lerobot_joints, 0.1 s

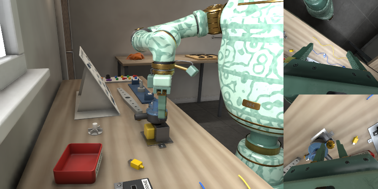R joints 78 35 -81 108 113 -114 155, 433 -129 120, -1 1 -100, 71 70 0, 36. L joints 97 63 -70 135 156 -133 124, 319 249 287, -1 0 -100, -1 100 0, 110. Torso joints 369. Base. Camera 847 327 366, -57 -77 -30, -81 59 0
{"right_j1.pos": 77.8, "right_j2.pos": 34.5, "right_j3.pos": -81.2, "right_j4.pos": 107.8, "right_j5.pos": 113.4, "right_j6.pos": -113.5, "right_j7.pos": 154.6, "right_grip.pos": 33, "left_j1.pos": 97.1, "left_j2.pos": 63.2, "left_j3.pos": -69.5, "left_j4.pos": 135.2, "left_j5.pos": 155.7, "left_j6.pos": -132.5, "left_j7.pos": 123.6, "left_grip.pos": 100, "t1.pos": 368.9, "forward.pos": 0.0, "left.pos": 0.0, "turn_left.pos": 0.0}

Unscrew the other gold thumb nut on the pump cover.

{"right_j1.pos": 77.8, "right_j2.pos": 34.5, "right_j3.pos": -81.2, "right_j4.pos": 107.9, "right_j5.pos": 113.4, "right_j6.pos": -113.5, "right_j7.pos": 154.6, "right_grip.pos": 0, "left_j1.pos": 97.1, "left_j2.pos": 63.2, "left_j3.pos": -69.5, "left_j4.pos": 135.2, "left_j5.pos": 155.7, "left_j6.pos": -132.5, "left_j7.pos": 123.6, "left_grip.pos": 100, "t1.pos": 368.9, "forward.pos": 0.1, "left.pos": 0.0, "turn_left.pos": 0.0}
